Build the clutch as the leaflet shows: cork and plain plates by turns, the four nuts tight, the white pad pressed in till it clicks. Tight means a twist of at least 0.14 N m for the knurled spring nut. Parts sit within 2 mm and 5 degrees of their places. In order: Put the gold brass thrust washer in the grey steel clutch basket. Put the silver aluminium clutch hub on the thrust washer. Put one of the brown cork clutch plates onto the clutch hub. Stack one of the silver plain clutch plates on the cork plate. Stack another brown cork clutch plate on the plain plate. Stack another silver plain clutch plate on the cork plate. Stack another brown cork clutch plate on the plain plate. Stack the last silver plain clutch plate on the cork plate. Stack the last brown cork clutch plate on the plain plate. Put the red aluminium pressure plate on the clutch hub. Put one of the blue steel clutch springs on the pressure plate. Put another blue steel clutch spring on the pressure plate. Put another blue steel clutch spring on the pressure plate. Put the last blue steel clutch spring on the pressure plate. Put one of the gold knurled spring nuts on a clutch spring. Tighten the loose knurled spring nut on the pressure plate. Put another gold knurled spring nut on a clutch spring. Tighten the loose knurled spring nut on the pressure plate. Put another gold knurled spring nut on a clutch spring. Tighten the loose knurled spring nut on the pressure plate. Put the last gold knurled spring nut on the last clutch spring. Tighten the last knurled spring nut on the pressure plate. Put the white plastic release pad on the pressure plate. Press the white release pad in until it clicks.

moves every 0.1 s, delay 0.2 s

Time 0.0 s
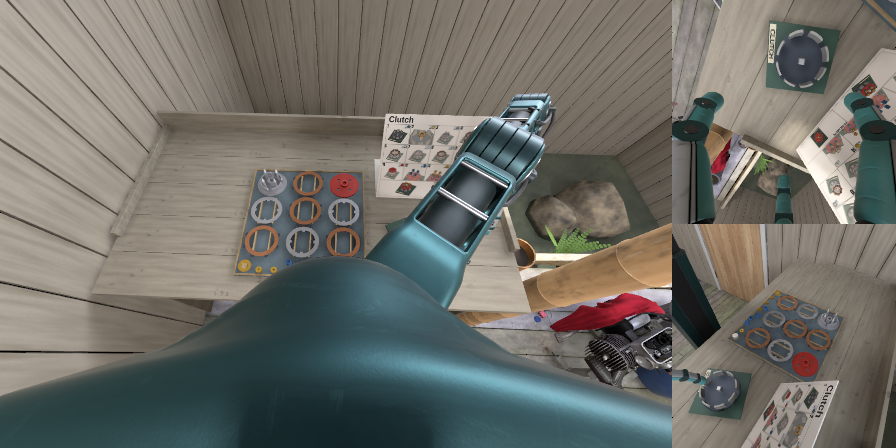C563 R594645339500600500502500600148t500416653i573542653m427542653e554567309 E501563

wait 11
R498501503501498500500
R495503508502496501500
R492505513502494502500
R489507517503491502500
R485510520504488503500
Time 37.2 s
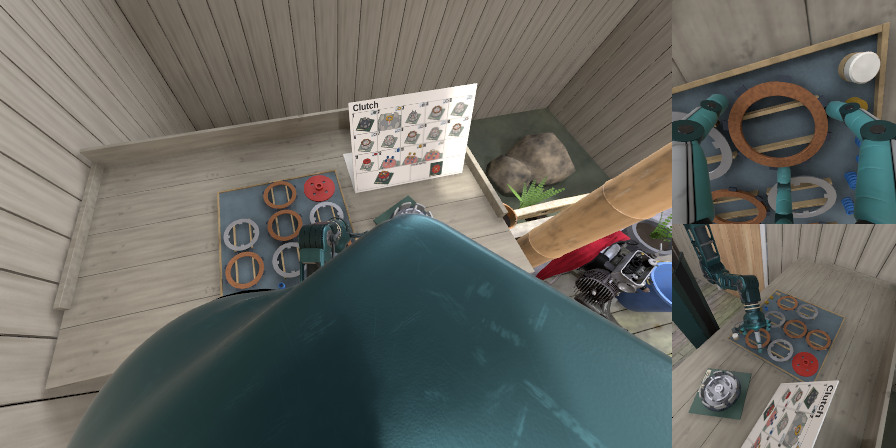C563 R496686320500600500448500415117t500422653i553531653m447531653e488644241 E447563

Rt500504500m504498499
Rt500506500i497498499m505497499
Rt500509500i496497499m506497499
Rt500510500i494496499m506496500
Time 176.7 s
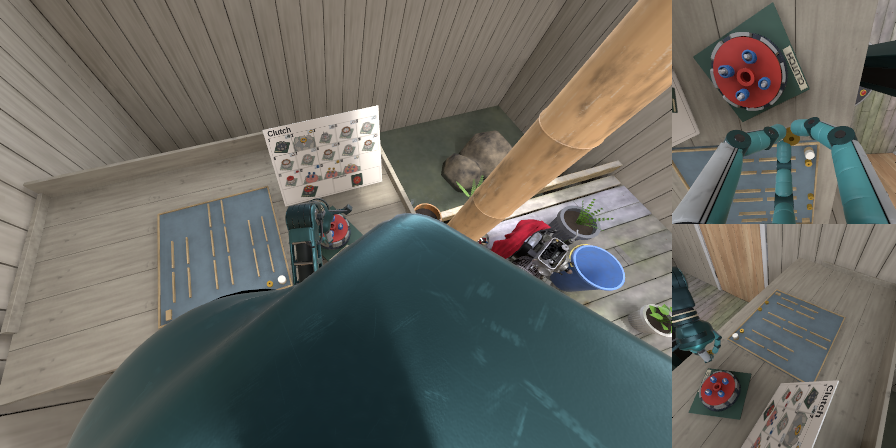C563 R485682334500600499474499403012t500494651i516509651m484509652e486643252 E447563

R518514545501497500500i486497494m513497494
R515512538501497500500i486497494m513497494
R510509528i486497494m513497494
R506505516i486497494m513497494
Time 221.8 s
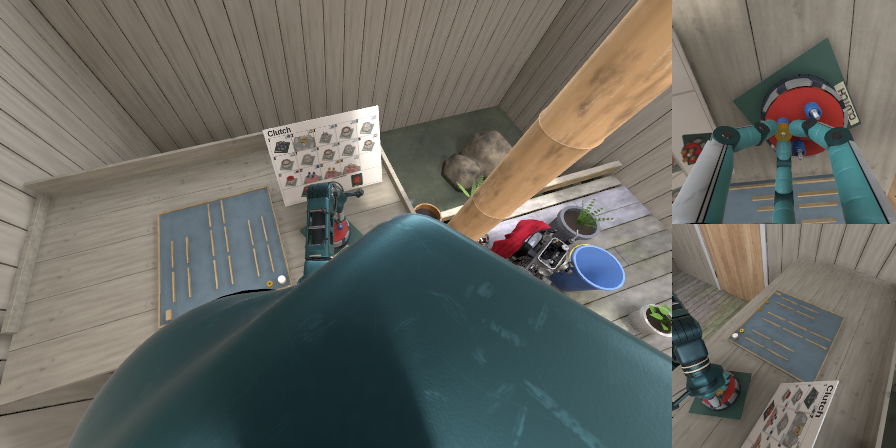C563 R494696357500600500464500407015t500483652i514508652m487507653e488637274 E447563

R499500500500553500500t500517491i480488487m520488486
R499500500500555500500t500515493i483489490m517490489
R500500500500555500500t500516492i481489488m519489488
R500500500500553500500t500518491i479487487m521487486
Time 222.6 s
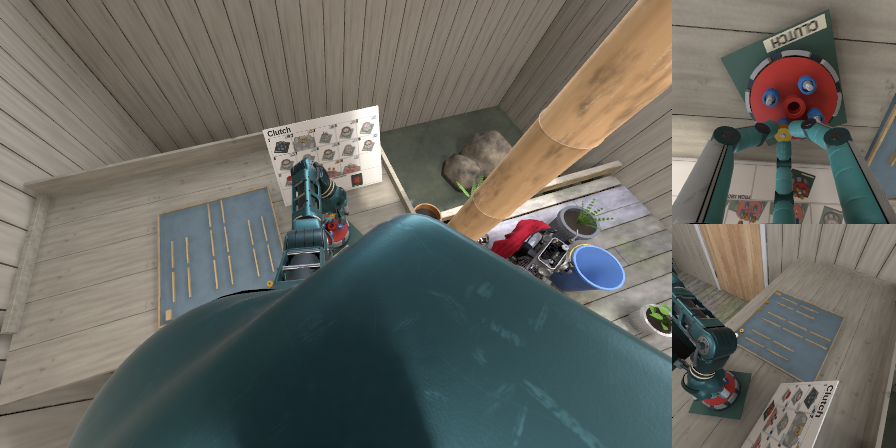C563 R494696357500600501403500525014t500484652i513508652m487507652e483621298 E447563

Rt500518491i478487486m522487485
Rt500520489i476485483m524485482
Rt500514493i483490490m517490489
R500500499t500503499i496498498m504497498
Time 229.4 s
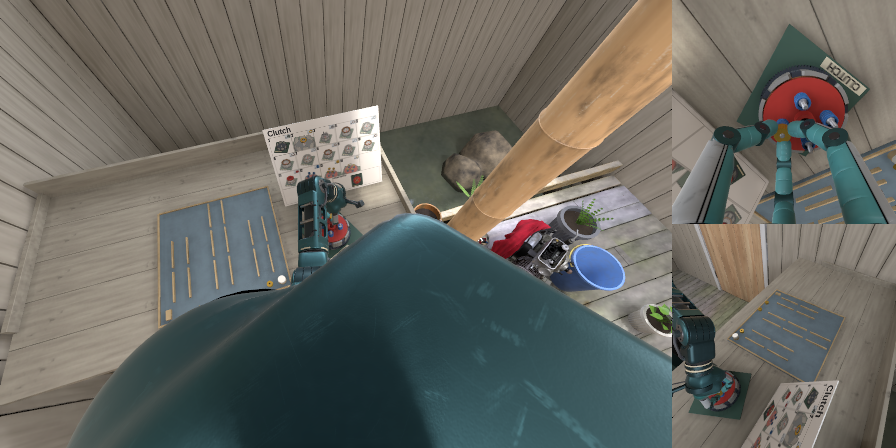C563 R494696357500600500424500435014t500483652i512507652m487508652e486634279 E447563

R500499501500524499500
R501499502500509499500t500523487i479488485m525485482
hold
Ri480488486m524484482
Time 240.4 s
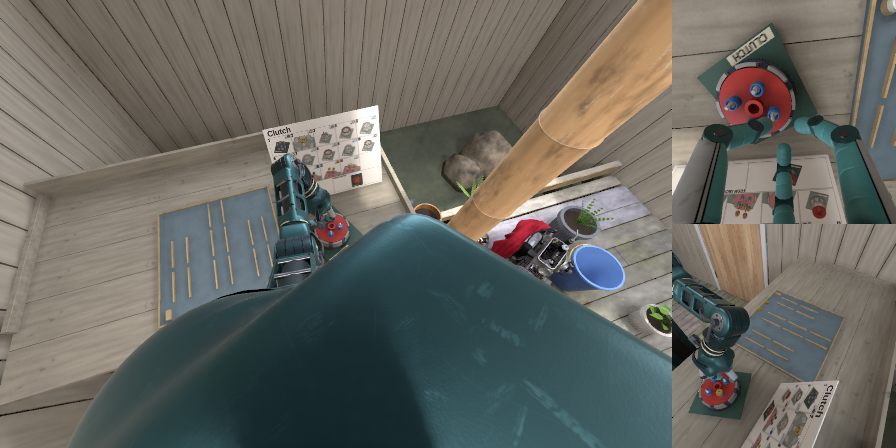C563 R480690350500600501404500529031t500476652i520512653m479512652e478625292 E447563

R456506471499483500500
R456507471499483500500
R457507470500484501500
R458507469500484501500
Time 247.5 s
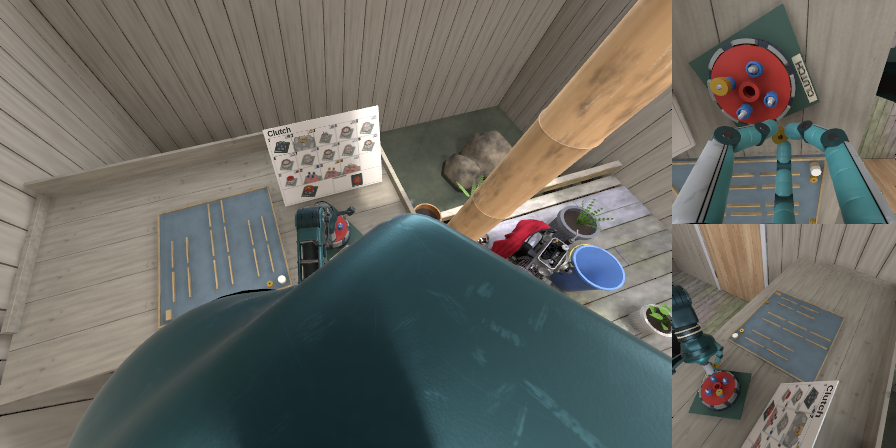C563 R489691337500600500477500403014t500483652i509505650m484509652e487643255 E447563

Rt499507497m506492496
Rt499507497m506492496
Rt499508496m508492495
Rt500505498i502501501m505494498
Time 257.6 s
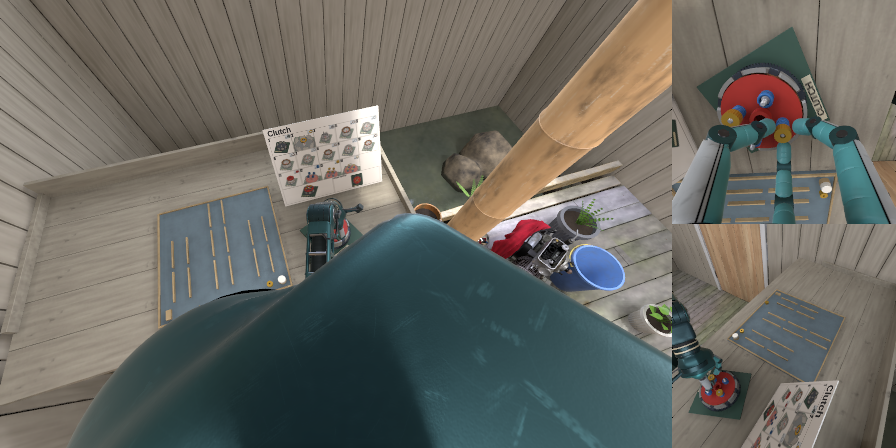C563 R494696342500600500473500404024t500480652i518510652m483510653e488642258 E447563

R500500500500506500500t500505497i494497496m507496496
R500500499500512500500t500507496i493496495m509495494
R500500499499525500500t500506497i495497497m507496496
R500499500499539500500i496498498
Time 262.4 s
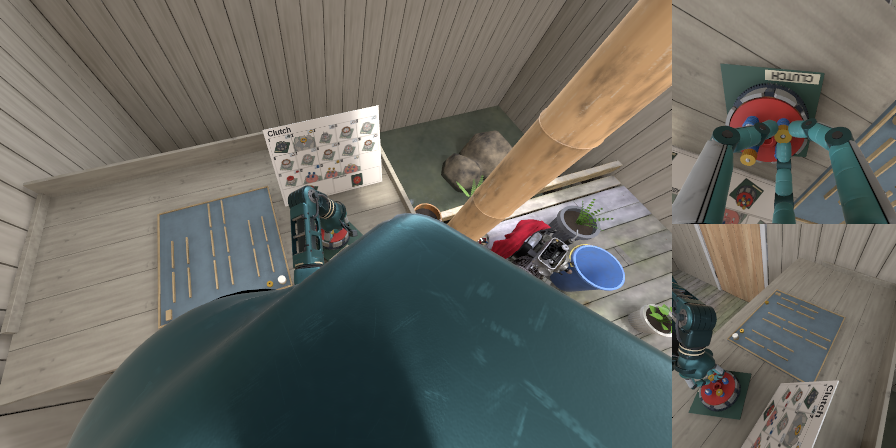C563 R494696341500600501402500480016t500483652i513508651m485508652e484638272 E447563

R500499500500544500500
R501499500499527500500
R501499500499510500500m510494495
hold
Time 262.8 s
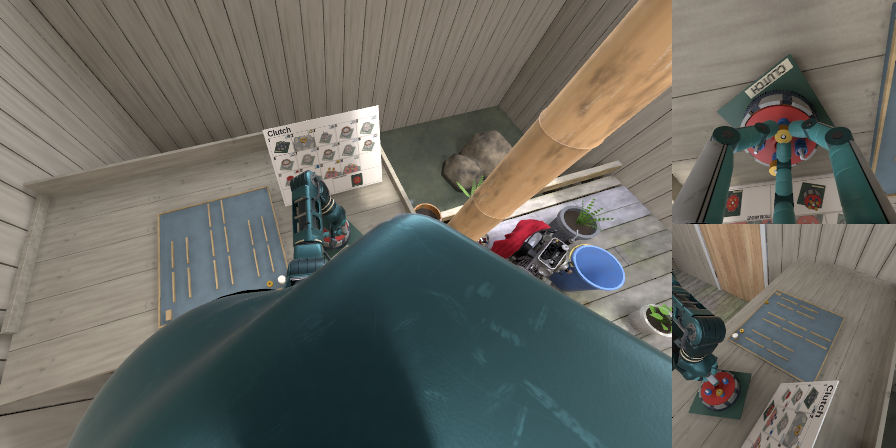C563 R494696341500600501412500547016t500483652i513508651m485509652e484631284 E447563

hold
R500500500500498500500t500506497i494496497m507495496
R500500500500494500500t500502499i498499499m503498499
R500500499500478500500t500499500i501500500m499500500
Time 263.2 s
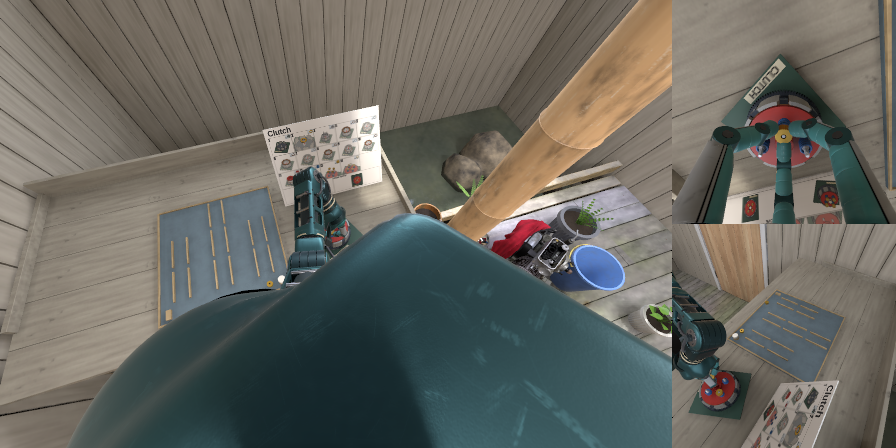C563 R494696342500600500416500555016t500484652i513508651m485508652e484630286 E447563

R500500499500461500500t500499500m499501500
R500500499500452500500t500498500i501501500m498501500
R500500499500451500500t500498500
R500500499501451500500
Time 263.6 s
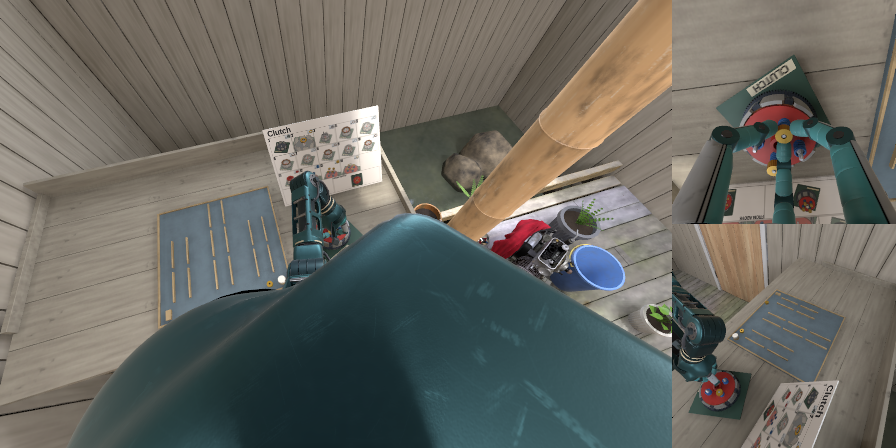C563 R494696341500600500403500526019t500482652i515509652m484509652e483633281 E447563

R500500500501451500500
R500500500500451500500i501501500
R500500500500451500500t500499500i502501500m499501500
R500500499501451500500
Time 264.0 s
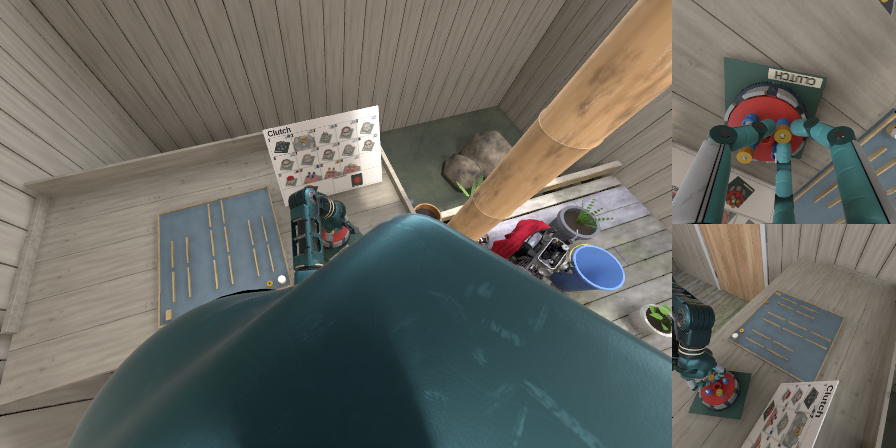C563 R494696342500600500411500454022t500480652i516509652m483510652e485639268 E447563

R500500499501455500500i502501501
R501500500501472500500
hold
R500500500
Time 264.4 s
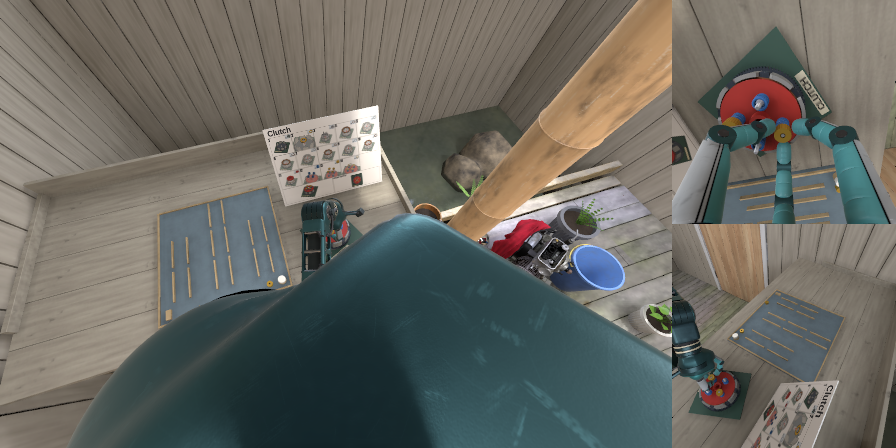C563 R493696341500600500463500407024t500479652i518510652m482510652e488642259 E447563

hold
Rt500502501i497498500m501499501
Rt500504501i495497500m503498501
Rt500505500m504498500
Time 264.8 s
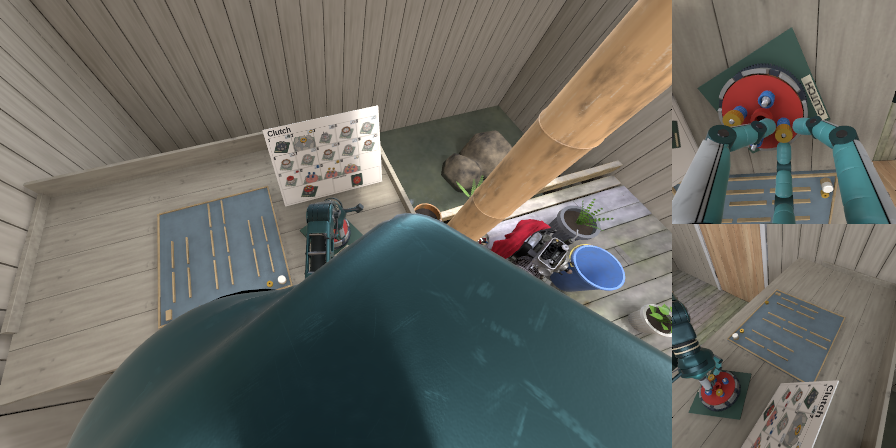C563 R494696342500600501471501404025t500479652i518511653m482510652e488642258 E447563

R500500500499501500500t500502499i497498499m503498499
R500500500499502500500t500505498i494497497m506496497
R500500500500505500500t500508496i491495495m509495495
R500500500500511500500i491495495m509495495
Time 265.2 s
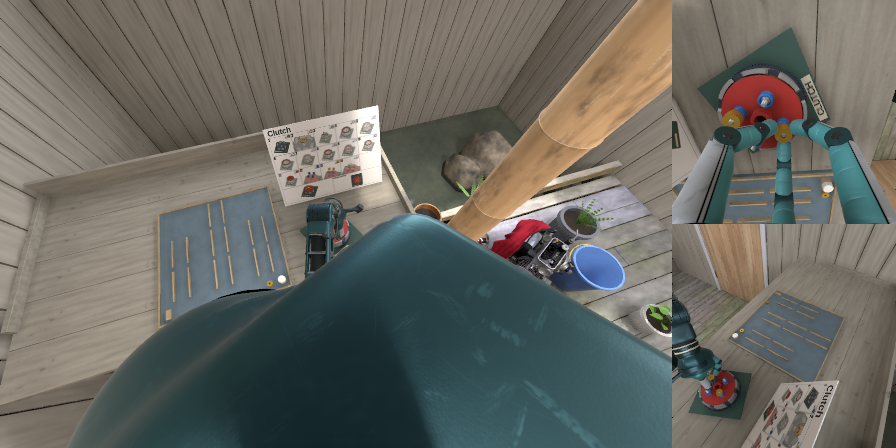C563 R494696342500600500471500404019t500482653i515508653m485509653e488642259 E447563

R500500499500526500500
R499500499500540500500
R499500500500546500500
R500500500500547500500t500508496i491495495m509494495
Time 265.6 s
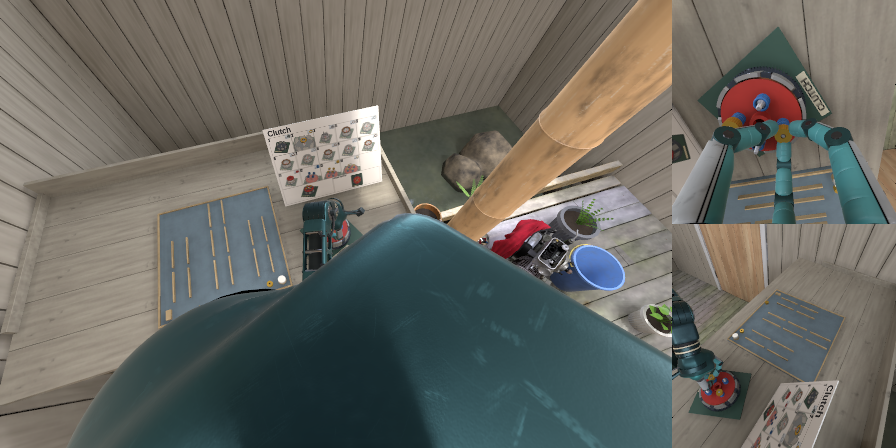C563 R494696342500600500452500412016t500483652i513508652m486508652e487641260 E447563

R500499500500547500500
R500499500500547500500
R500499500500547500500
R500499500499546500500
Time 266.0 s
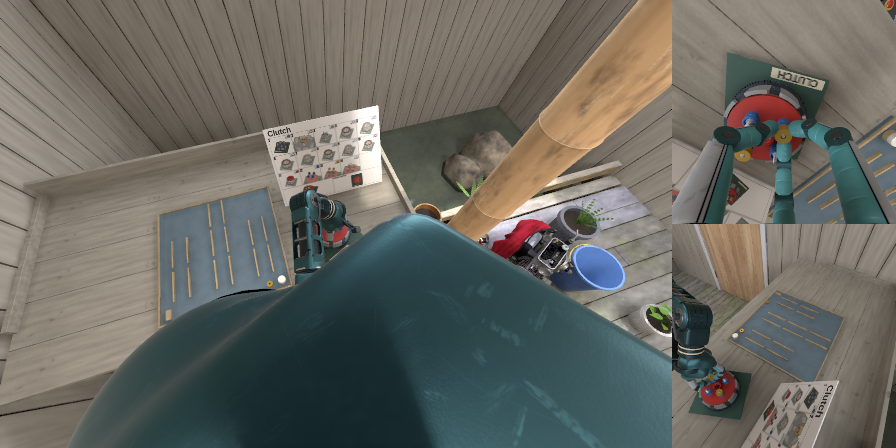C563 R494696341500600500407500464016t500484652i513508652m486508652e485639269 E447563

R500499500499546500500
R500499500499544500500
R501499499499528500500
hold
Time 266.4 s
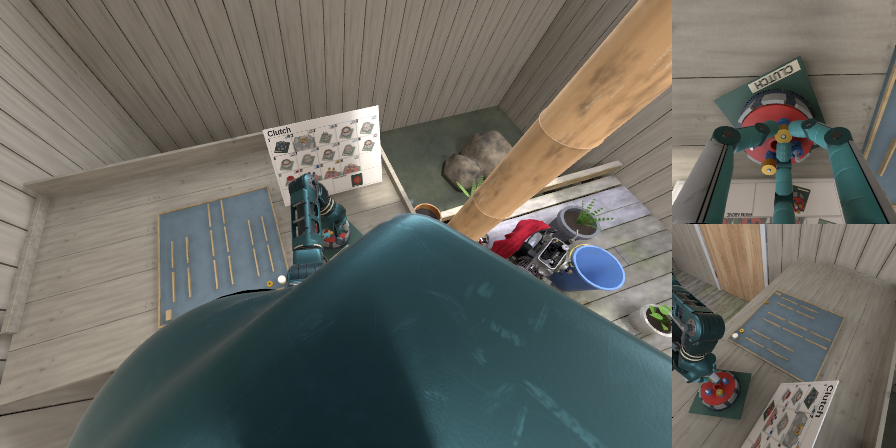C563 R494696342500600500405500533016t500484652i513508652m486508652e484633282 E447563

R500499499500501500500
hold
Rt500506498i493496497m507496497
R500499500500499500500t500502499i498499499m503498499
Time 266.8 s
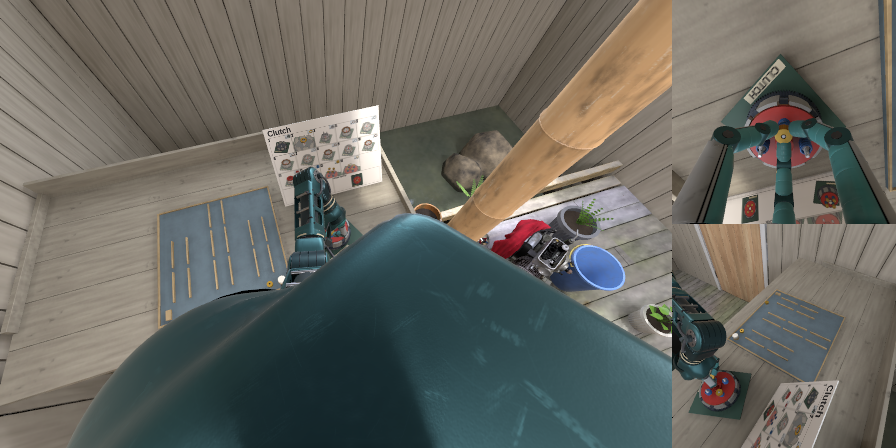C563 R494696341500600500416500555016t500484652i513508652m486508652e484630286 E447563

R500500500500494500500t500499500i501500500m499500500
R500500500500478500500t500499500i501501500
R500500499500461500500t500498500i501501500m498501500
R500500499500452500500
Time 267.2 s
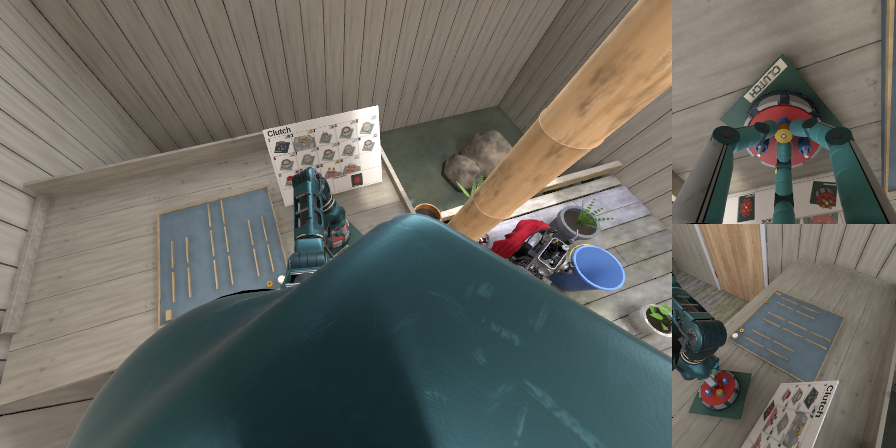C563 R494696342500600500412500548019t500482652i515509652m485509652e484630286 E447563

R500500499501451500500i501500499
R500500499501451500500t500499500i502501500m499501500
R500500500500451500500t500499500
R500500500500451500500t500499500
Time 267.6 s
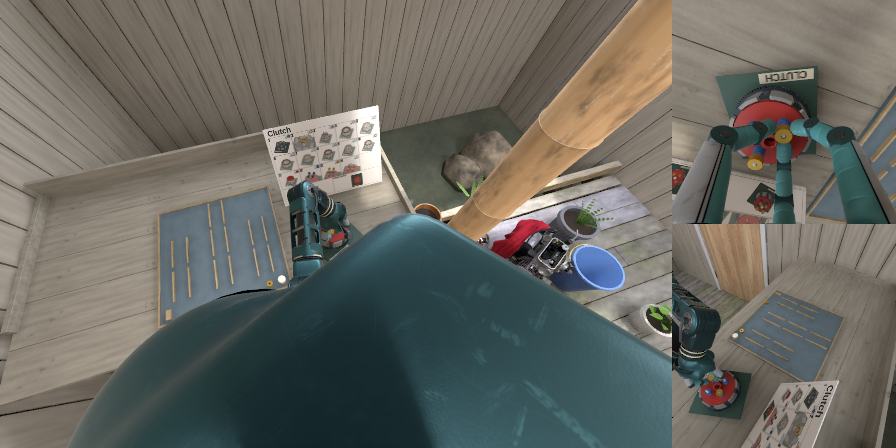C563 R494696342500600500402500480021t500481652i516509652m483510652e484636274 E447563

R500500499500451500500t500499500i501501500
R500500499501451500500t500499500m499501500
R501500500501455500500
R501500500501472500500
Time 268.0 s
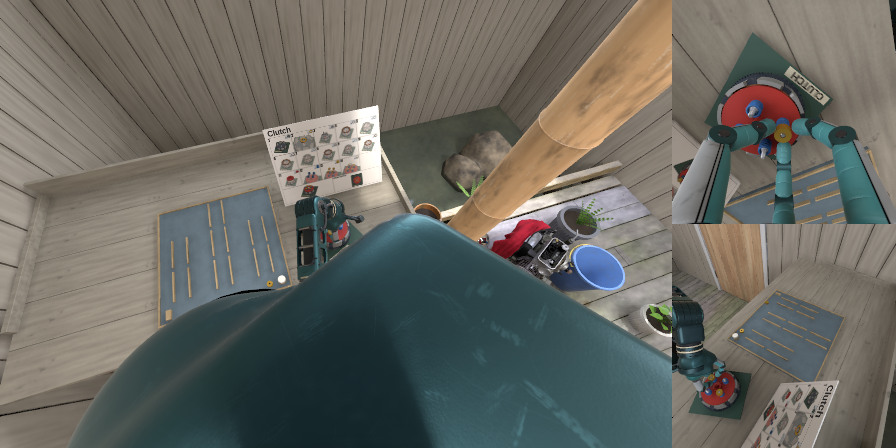C563 R493696342500600499441499419024t500480652i518510652m482510652e486641263 E447563

hold
hold
R500500500500500500500
hold
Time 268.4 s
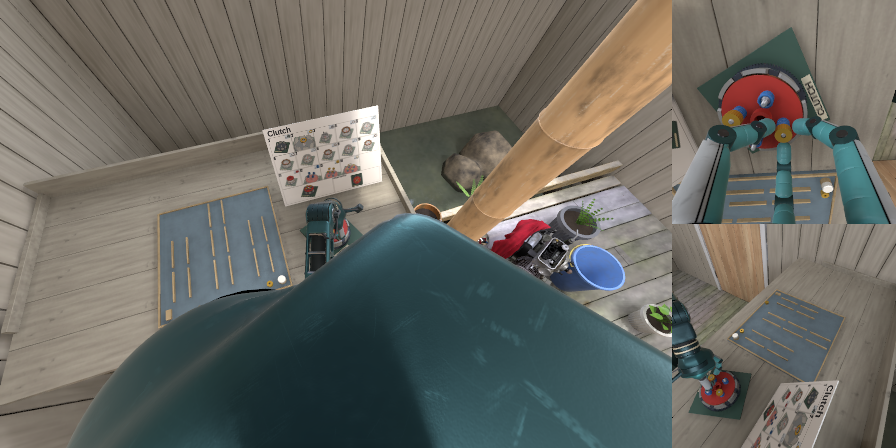C563 R494696342500600500471500404026t500479652i518510652m481511652e488642259 E447563

hold
Rt500502500i499499500m502499500
Rt500504500i497498500m504498500
R500500500499501500500t500504500
R500500500500503500500t500504500i497498500m504498500
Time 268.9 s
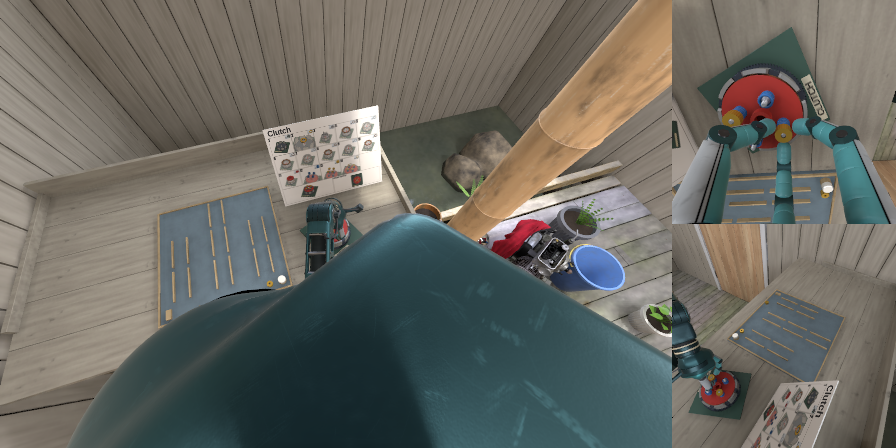C563 R494696342500600500471501404024t500480652i517510652m482510652e488642259 E447563

R500500500500506500500t500502499i498499499m503498499
R500500499500511500500t500505497i494497497m507496496
R500501499500525500500t500506497i492495496m509495495
R500501499500539500500t500507497i493496496
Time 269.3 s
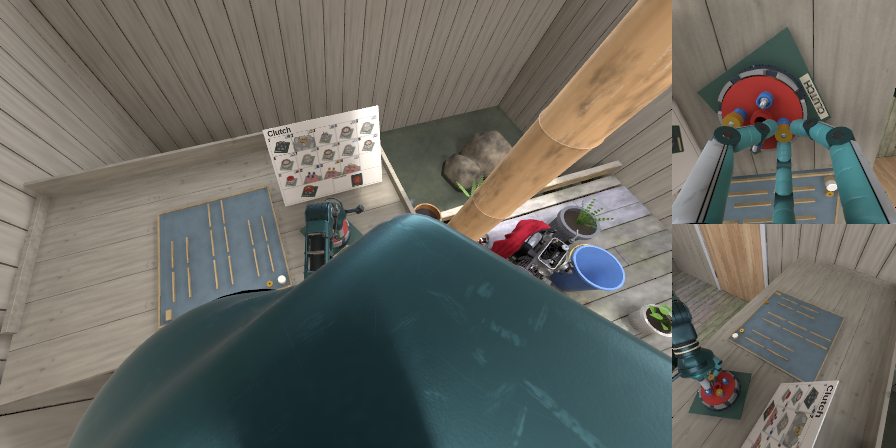C563 R494696342500600500465500406019t500482652i515509652m485509653e488642259 E447563

R500500500500546500500t500507497
R500500500500547500500t500508496i493496496m509495495
R500499501500547500500
R500499501499547500500
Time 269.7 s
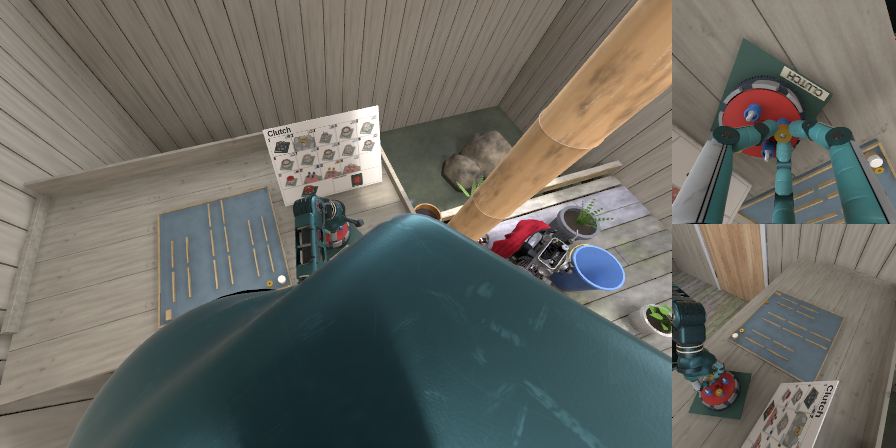C563 R494696341500600500420500441017t500483652i514508651m486508652e486641264 E447563

R500499500499547500500t500507497
R500499500500547500500
R500499500500547500500
R500499500499543500500
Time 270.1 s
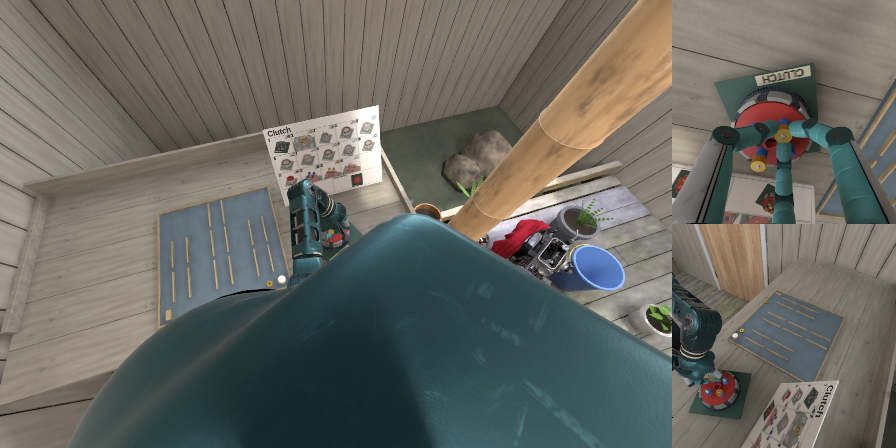C563 R494696342500600500400500507016t500483652i514508651m486508652e484636275 E447563

R500499499499527500500
R501499499500510500500
Rt500506497i495496497m507495496
R500499499t500505498i496497498m506496497
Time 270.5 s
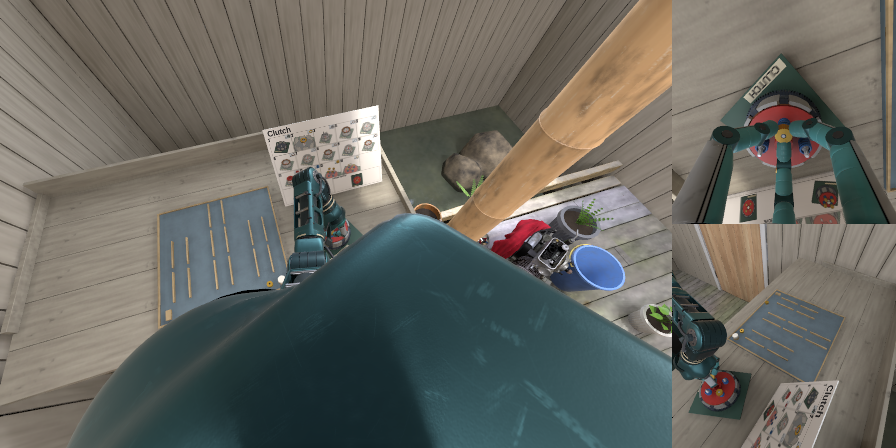C563 R494696341500600500416500555016t500483652i514508651m486508652e484630285 E447563

Rt500504498i496497498m505497497
R500500500500499500500t500501499i499499499m502499499
R500500500500494500500t500499500i501500500m500500499
R500500500500477500500t500499500m499500500
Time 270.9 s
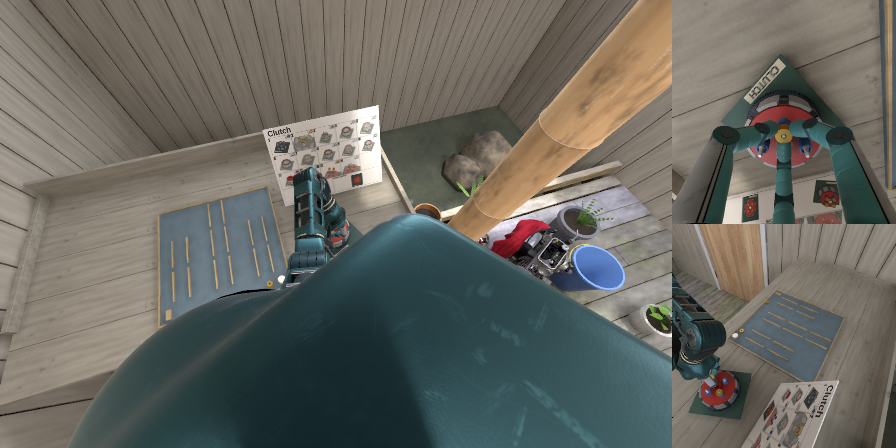C563 R494696342500600500416500555017t500483652i514508651m485509652e484630286 E447563

R500500499500460500500t500498500i501501500m499501500
R500499499500452500500t500499500
R500500499500451500500
R500500499500451500500
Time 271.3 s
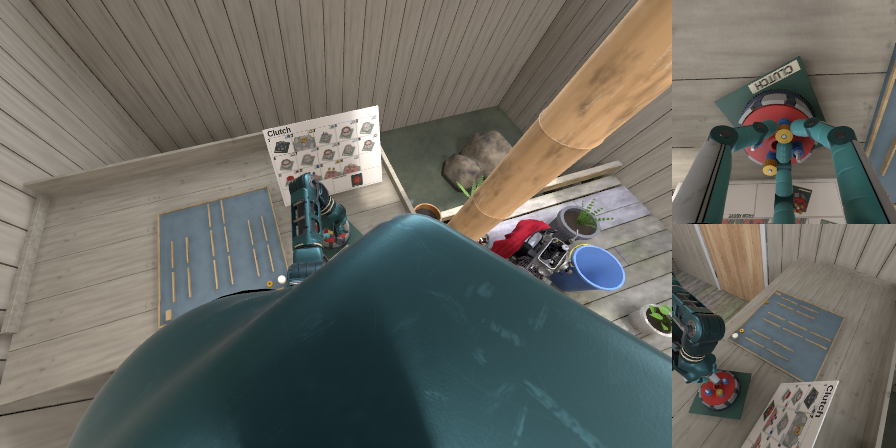C563 R494696342500600500401500516021t500481652i516509651m484509652e483633281 E447563

R500500500501451500500
R500500500501451500500
R500500499500451500500t500499500m499500500
R500500499500451500500
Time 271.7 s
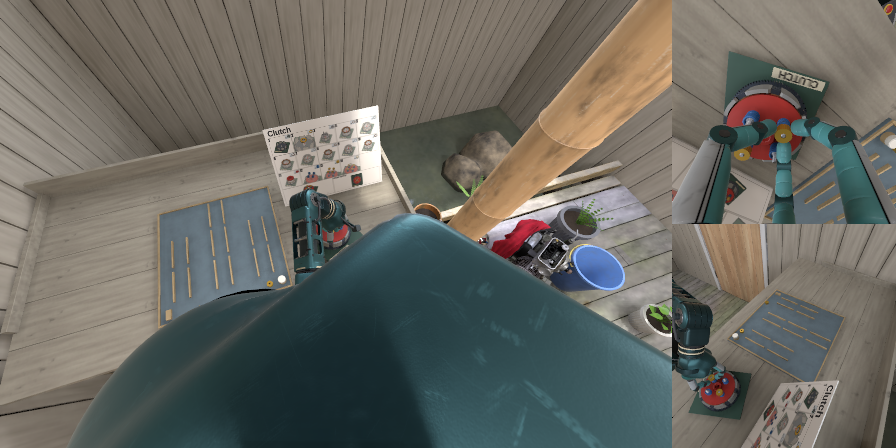C563 R494696342500600500416500446021t500481652i516509651m483510652e485639268 E447563

R500500500501454500500
R501500501501471500500i501500500
hold
Rt500499501i501501501m499501501
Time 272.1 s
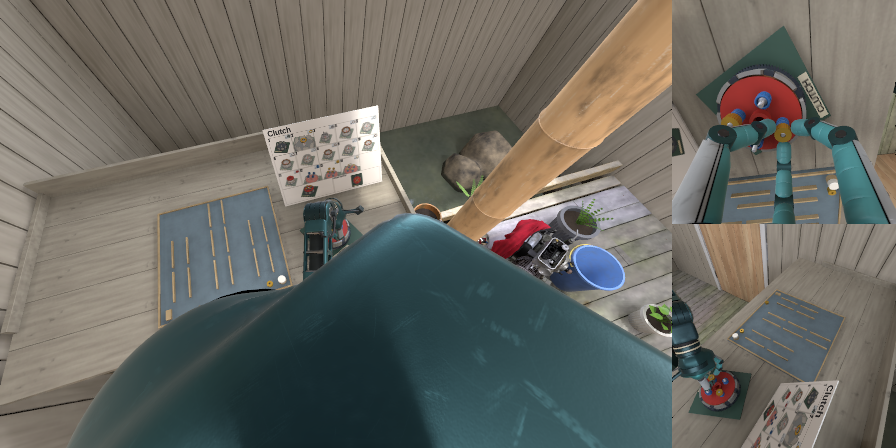C563 R494696342500600500469500405023t500480652i516509651m483510652e488642260 E447563

hold
Rt500501501i500500501m501499501
R500500499t500505500i496498500m505497500
Rt500505500
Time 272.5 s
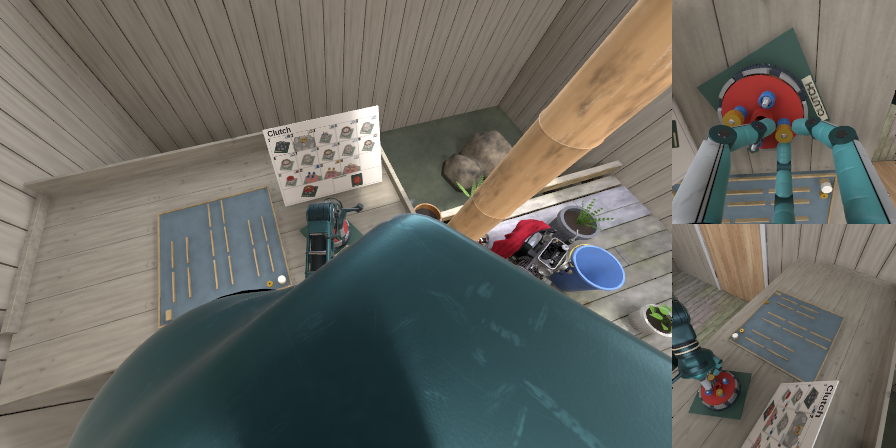C563 R494696342500600500473500404025t500479653i518510652m482510653e488642259 E447563

R500500499500501500500t500503499i497498499m504498498
R500500500500502500500t500505497i494497497m507496496
R500500500500506500500t500506496i493496496m508495495
R500500500500512500500t500507497m508495496
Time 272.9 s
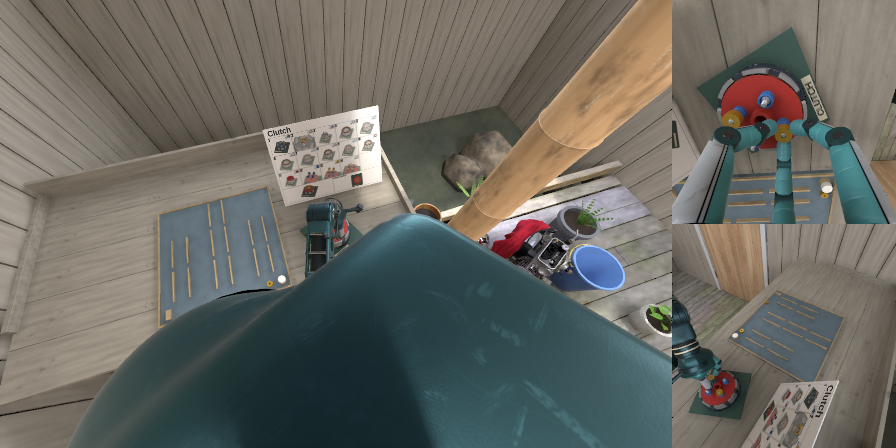C563 R494696342500600500472500404018t500482653i515508652m485509653e488642259 E447563

R500500499500526500500
R500499499500539500500
R500499500500546500500
R500500500500547500500t500508497i493496497m509494496
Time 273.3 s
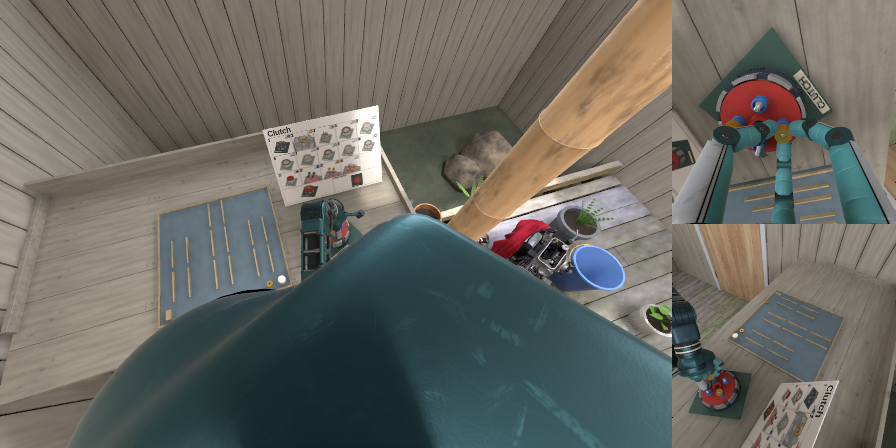C563 R494696341500600500445500416016t500483652i514508651m486508652e487642260 E447563

R499499500500547500500i491495496m510494495
R499499500500547500500t500509496m511493494
R500500500499547500500
R500500500499547500500
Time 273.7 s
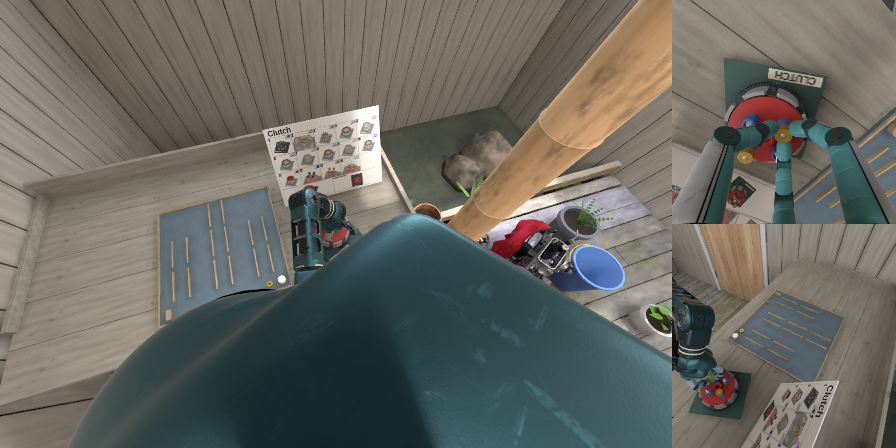C563 R494696342500600501404500472016t500483652i513508652m486508652e485639269 E447563

R500499500500548500500
R500499500500544500500
R501499500499527500500
R501499499499510500500
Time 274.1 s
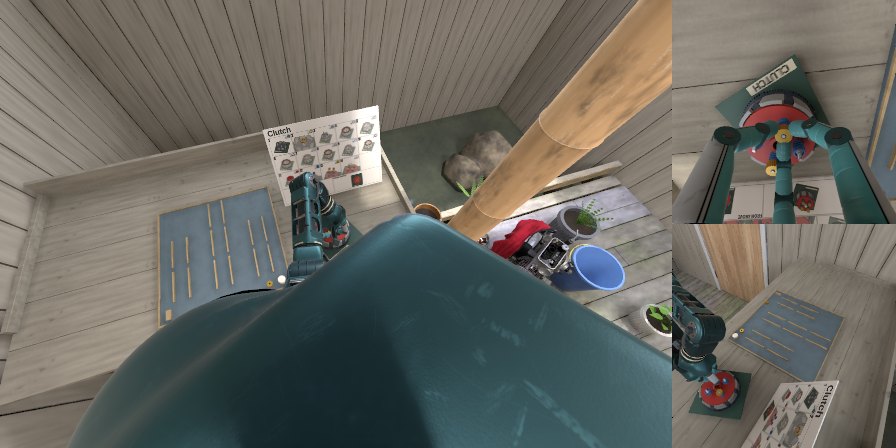C563 R494696342500600501409500541016t500484652i514508652m486508652e484633281 E447563

Rt500507497i492495496m509494495
Rt500506498i493496497m508495496
Rt500505498i495497497m507496497
R500500500500498500500t500502499i498499499m502498499
R500500500500494500500t500500499i501500500m500500499
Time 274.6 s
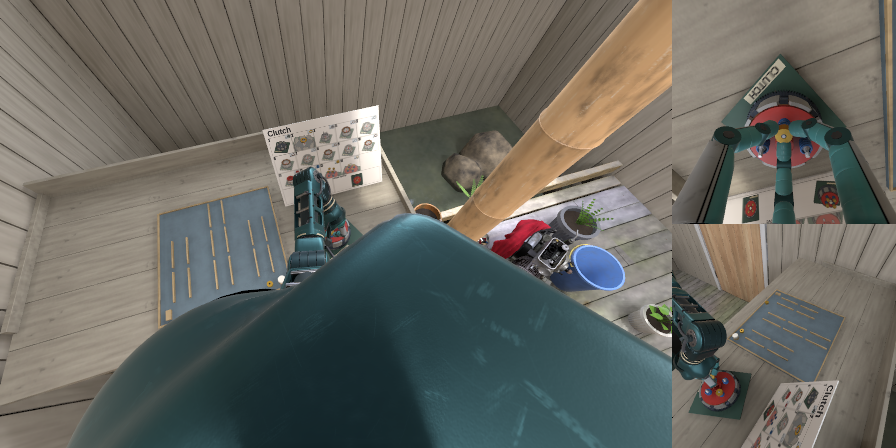C563 R494696341500600500417500555016t500484652i514508652m486508652e484630286 E447563

R500500500500478500500t500499500m499501500
R500500499500461501500t500498500i501501500m499501500
R500500499500452500500t500497500i502501500m498501500
R500500499501451500500m498501500
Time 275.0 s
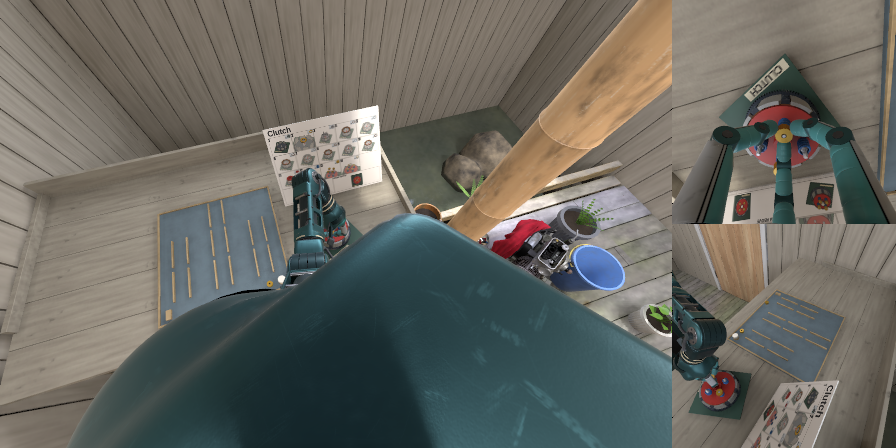C563 R494696342500600500409500542019t500483652i515509652m484509652e484631284 E447563

R499500500501451500500
R500500500501451500500i501501500
R500500500500451500500t500499500
R500500499500451500500i501501500
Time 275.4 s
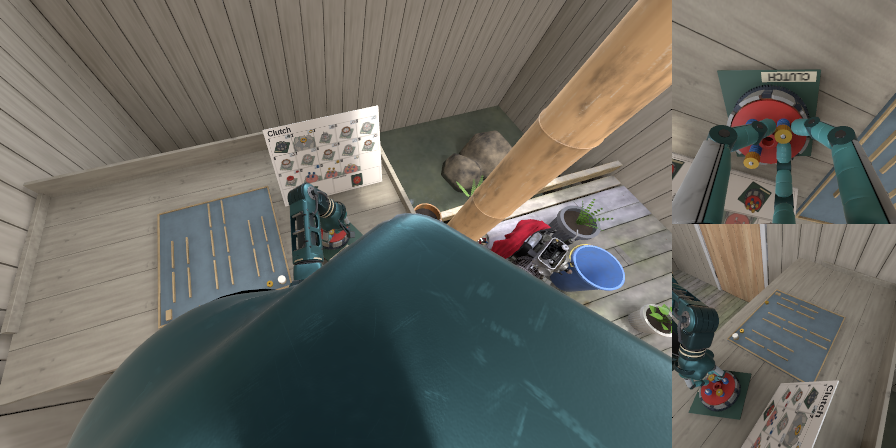C563 R494696342500600500404500471024t500480652i517510652m482510653e484638271 E447563

R500500499501451500500
R501500500501455500500
R501500500501472500500
hold
